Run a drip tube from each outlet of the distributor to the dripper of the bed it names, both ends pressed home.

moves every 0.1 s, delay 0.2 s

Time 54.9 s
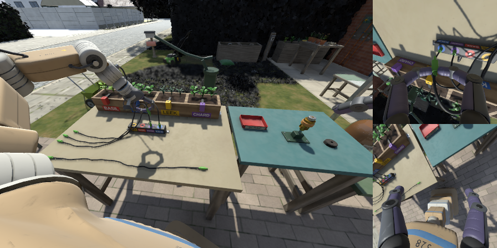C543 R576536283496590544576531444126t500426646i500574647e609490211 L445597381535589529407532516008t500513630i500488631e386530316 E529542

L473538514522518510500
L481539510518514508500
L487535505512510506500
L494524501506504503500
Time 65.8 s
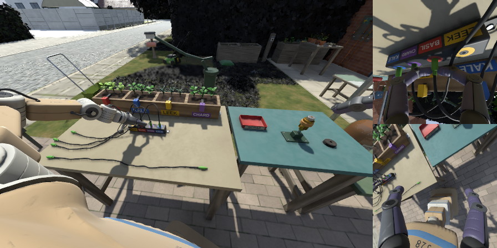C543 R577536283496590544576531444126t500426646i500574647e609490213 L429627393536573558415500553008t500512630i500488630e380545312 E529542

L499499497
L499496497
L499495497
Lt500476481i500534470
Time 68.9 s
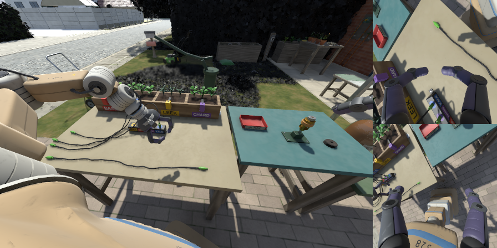C543 R576536283497590544576531443126t500426646i500574647e609490211 L480605341559581500445540427024t500521630i500480631e390540321 E529542

L538535474475477486500e515527509
L534539477477479487500e517532508
L528540482481483489500
L522536487486488492500
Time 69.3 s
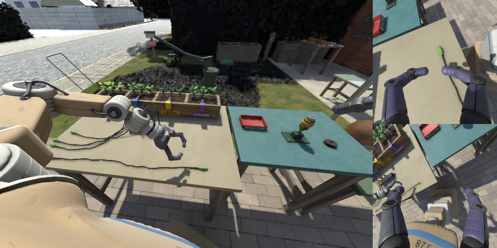C543 R576536283496590544576531443126t500426646i500574647e609490211 L497618330574567494478515404024t500521630i500480631e396550325 E529542

L514526492493494495500
L507514496
L503505497500499499500
hold
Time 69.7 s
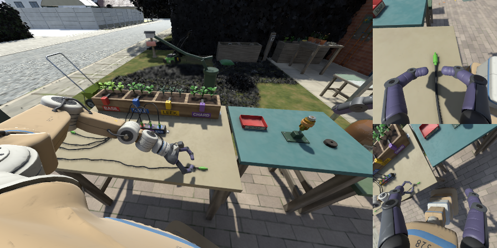C543 R576536283496590544576531443126t500426646i500574647e609490211 L505631325580559494492500400024t500521630i500480631e401560326 E529542

hold
L500499499
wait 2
L499499499
hold
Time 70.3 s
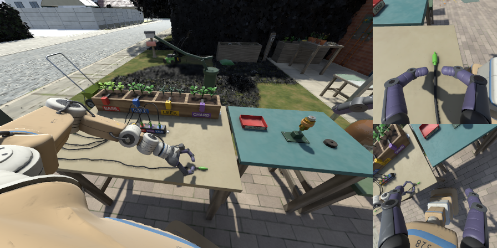C543 R576536283496590544576531443126t500426646i500574647e609490211 L506632325581559495493500400024t500521630i500480631e402561326 E529542

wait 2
L505502499
L510506499
L516510498500501500500
L519512498
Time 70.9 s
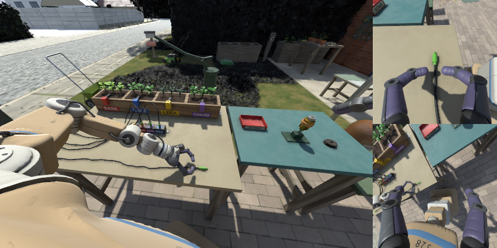C543 R576536283496590544576531443126t500426646i500574647e609490211 L507633325581559495493500400024t500521630i500480631e404562326 E529542

L516512498
L510510498
L505506498500500500500
L502503499
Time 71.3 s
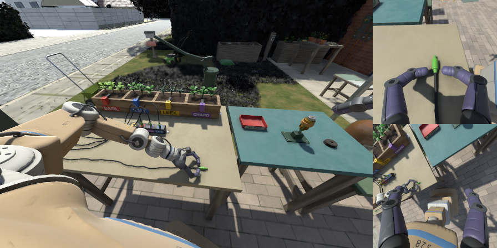C543 R576536283496590544576531443126t500426646i500574647e609490211 L514639325581559494492500400024t500521630i500480631e410566328 E529542

hold
hold
Lt500496500i500505500
hold
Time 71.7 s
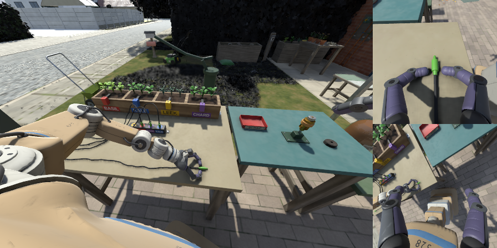C543 R576536283496590544576531443126t500426646i500574647e609490211 L515640325581559494492500400023t500520630i500481630e411567328 E529542

L499501499t500496500i500505500
Lt500497500i500505500
Li500505500
Lt500497500i500505500
Lt500497500i500505500
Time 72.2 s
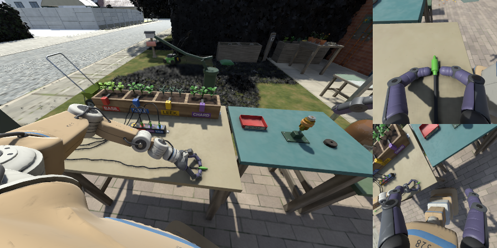C543 R576536283496590544576531443126t500426646i500574647e609490211 L515640325581559493492500400013t500516630i500487630e411567328 E529542

Lt500498499i500504498
Lt500493495i500513492
Lt500488491i500520485
L499500499t500487492i500521485
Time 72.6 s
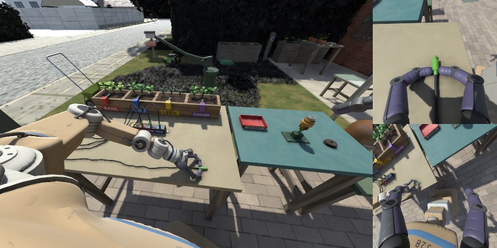C543 R576536283496590544576531443126t500426646i500574647e609490211 L515640325581559494492500400010t500515630i500489630e411567328 E529542

L499496499t500485492i500522485
L499492499i500523485e501493503
L500485499t500487492i500521486
L500481499t500491495i500516490
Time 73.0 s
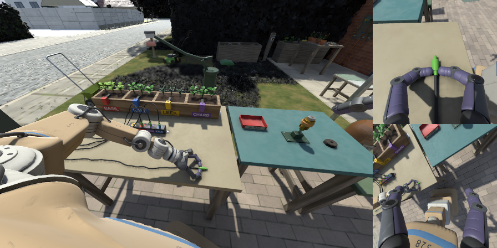C543 R576536283496590544576531443126t500426646i500574647e609490211 L514640325581559494492500400009t500514629i500489630e411566328 E529542

L500480500t500494496i500511493
L500481499
L500486499
Lt500494497
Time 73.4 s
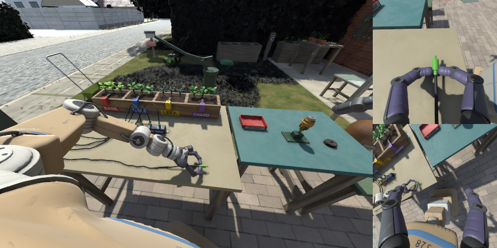C543 R576536283496590544576531444126t500426646i500574647e609490211 L515632325581559494492500400009t500514629i500489630e409562329 E529542

hold
L500499499
L500498499t500492496i500513492
L498491500t500489494i500517489
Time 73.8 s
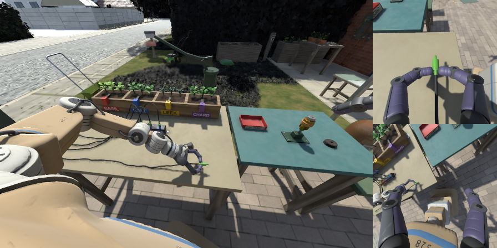C543 R576536283496590544576531443126t500426646i500574647e609490211 L514631325581559494492500400009t500514629i500489630e409561329 E529542

L495482503502502501500
L487468508506506503500t500488493i500519488
L479457513511511506500
L471453519517516509500t500487492i500520486
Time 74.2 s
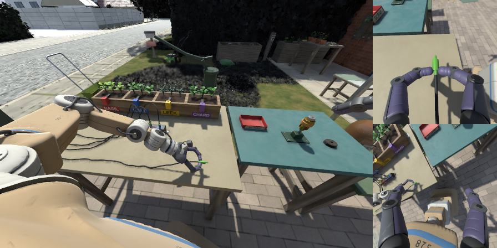C543 R576536283496590544576531443126t500426646i500574647e609490211 L512624327579560493489503401009t500514630i500489631e406556329 E529542

L466456523521519511500t500485491i500524483e485459496
L460458527523520512500t500483488i500527479e485463493
L457463529522521512500t500480486i500529476e487468492
L454468531522521512500t500478484i500532472
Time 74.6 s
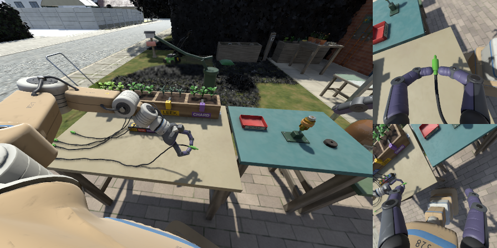C543 R576536283496590544576531443126t500426646i500574647e609490211 L498606336569572493463527411008t500514630i500489631e398540326 E529542

L454473531522521512500t500477482i500534468
L452477532523521512500
L451482533523521512500
L449487534524521513500
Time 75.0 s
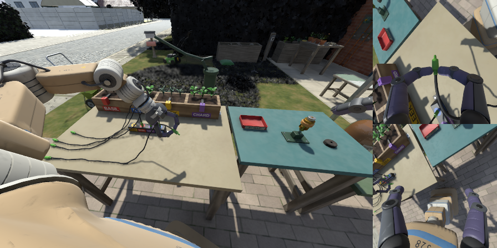C543 R576536283496590544576531444126t500426646i500574647e609490211 L479596349555583500435543438008t500513630i500489631e392533322 E529542

L449491534524521513500
L449495533523521513500
L449500533523520512500
L448506534523521512500
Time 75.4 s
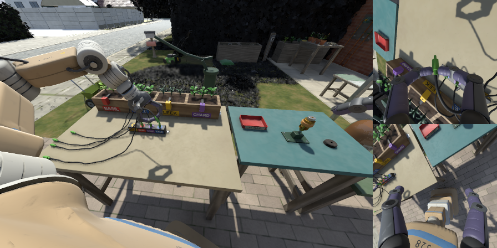C543 R576536283496590544576531444126t500426646i500574647e609490211 L455592366542589516412544481008t500513630i500489631e388532318 E529542

L449511533523520513500
L451517531523520513500
L452522531524521512500
L455530529524521512500
